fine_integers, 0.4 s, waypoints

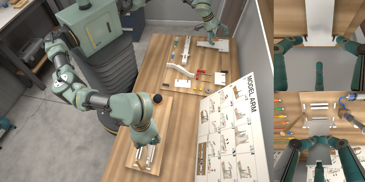R 668 -239 202, 6 1 -100, 2 100 1, 2, tips 0 -8 146, 6 2 144, -11 6 146. L 495 580 79, 45 25 -86, -80 55 -26, 82, tips 0 49 147, 42 -24 146, -43 -25 147. Base. Camera 839 -348 799, -49 33 -81, 69 71 -13
66768,-23946,20191,337,30825,201,200,0,-781,14592,605,230,14440,-1103,634,14648,49509,57961,7866,-12855,22596,-71,8218,0,4918,14658,4200,-2435,14644,-4295,-2469,14711,0,0,0

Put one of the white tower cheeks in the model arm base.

66493,-23650,18511,141,30573,-254,0,0,336,13962,-786,-188,13635,522,-533,13545,49498,57955,7874,-12856,22596,-70,8188,0,4935,14654,4181,-2408,14617,-4268,-2447,14709,0,0,1
